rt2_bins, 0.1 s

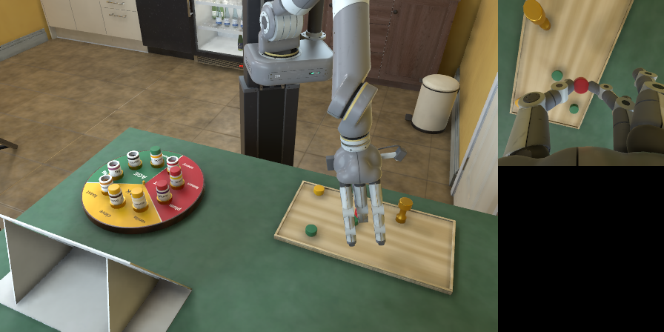R 719 39 120, 11 19 -98, 95 -30 5, 21, tips 0 -23 175, 30 98 175, 0 21 177, -30 94 176. Base. Camera 1351 -338 769, -78 14 -60, 18 98 -1

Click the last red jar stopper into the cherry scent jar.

0 116 113 128 127 128 130 244 128 128 128 128 128 128 128 128 128 128 128 128 128 128 128
